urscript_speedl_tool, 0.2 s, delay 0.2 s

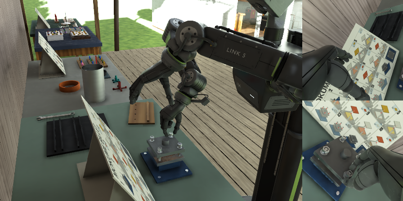R 70 516 835, 0 100 0, -88 0 -48, 11, tips 13 23 104, 13 57 105, 5 36 63, -8 34 56, -18 33 50. L 5 307 662, 0 100 0, 98 0 -20, 81, tips 13 10 103, 18 -89 104, 3 -90 105, -11 -90 102, -24 -88 86. Base. Camera 619, 0 42 91, 100 0 0

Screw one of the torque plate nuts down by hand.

speedl(in_tool([0.000, 0.000, 0.000, 0.00, 0.00, 0.00]), a=5) # right
rq_move(253) # right
set_thumb([0.000, 0.013, 0.000]) # right
set_index([0.000, -0.017, 0.000]) # right
set_middle([0.000, 0.000, 0.000]) # right
set_ring([0.000, 0.000, 0.000]) # right
set_little([0.000, 0.000, 0.000]) # right
speedl(in_tool([0.000, 0.000, 0.000, 0.00, 0.00, 0.00]), a=5) # left
rq_move(0) # left
set_thumb([0.000, 0.000, 0.000]) # left
set_index([0.000, 0.000, 0.000]) # left
set_middle([0.000, 0.000, 0.000]) # left
set_ring([0.000, 0.000, 0.000]) # left
set_little([0.000, 0.000, 0.000]) # left
set_base([0.000, 0.000, 0.00])
